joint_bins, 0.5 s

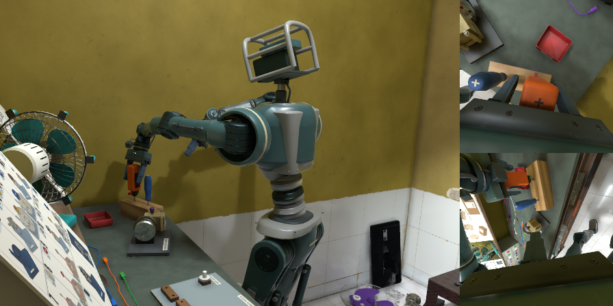R joints 108 41 -112 103 -50 39 -133, 471 -35 1114, 7 70 -71, -6 -70 -71, 0. L joints 93 -4 -123 30 -78 87 -61, 626 135 1008, 1 35 -94, 100 -5 -1, 70. Torso joints 482. Base. Camera -603 1240 1440, 55 -81 -19, -83 -56 3

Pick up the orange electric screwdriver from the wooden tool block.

128 128 128 128 128 128 128 1 128 128 128 129 128 128 128 74 128 128 128 128
